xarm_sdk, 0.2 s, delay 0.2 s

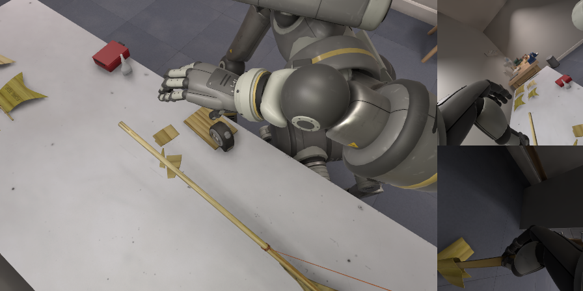R 541 -68 242, -15 -45 -88, 97 13 -23, 0, tips 13 34 104, 18 43 105, 3 42 105, -10 38 102, -23 40 92. L 571 272 1092, 38 -26 -89, -74 50 -45, 66, tips 12 0 104, 18 -79 105, 4 -78 106, -11 -79 102, -23 -80 90. Camera 578 566 1466, -8 -48 -87, -99 14 1
right.set_servo_cartesian([540.5, -67.9, 242.4, -165.6, 24.4, 103.6])
right.set_gripper_position(0)
right.move_thumb(13.0, 34.0, 103.6)
right.move_index(17.6, 42.6, 104.8)
right.move_middle(3.4, 41.7, 105.1)
right.move_ring(-10.4, 37.9, 102.5)
right.move_little(-23.4, 39.9, 91.7)
left.set_servo_cartesian([571.5, 272.3, 1092.3, -153.0, -0.2, -123.9])
left.set_gripper_position(696)
left.move_thumb(12.2, 0.2, 104.3)
left.move_index(17.7, -78.7, 105.4)
left.move_middle(3.6, -78.1, 105.5)
left.move_ring(-10.7, -78.6, 102.0)
left.move_little(-23.1, -80.1, 89.8)

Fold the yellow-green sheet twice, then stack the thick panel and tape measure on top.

right.set_servo_cartesian([534.8, -76.9, 242.4, -165.7, 24.4, 91.0])
right.move_thumb(15.3, 64.1, 86.2)
right.move_index(14.5, 17.6, 87.8)
right.move_middle(4.8, 26.2, 94.6)
right.move_ring(-10.4, 37.8, 102.5)
right.move_little(-23.3, 39.9, 91.7)
left.set_servo_cartesian([571.6, 272.3, 1092.1, -153.0, -0.2, -123.9])
left.set_gripper_position(697)
left.move_index(17.7, -78.9, 105.4)
left.move_middle(3.7, -78.3, 105.5)
left.move_ring(-10.7, -78.7, 102.0)
left.move_little(-22.9, -80.0, 89.6)
